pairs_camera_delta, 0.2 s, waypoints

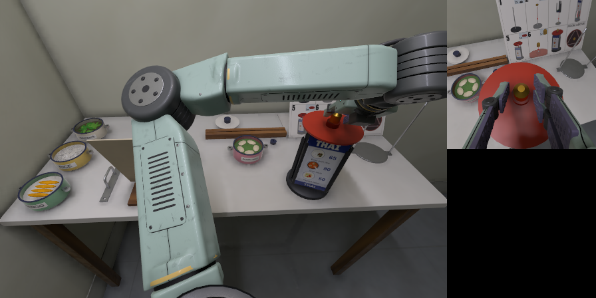R 286 -89 495, 16 4 99, 98 15 -17, 36. Base. Camera 548, 0 -74 -67

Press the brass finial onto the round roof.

position x=-1 y=-1 z=-2 | base forward=+0 left=+0 turn_left=+0.0
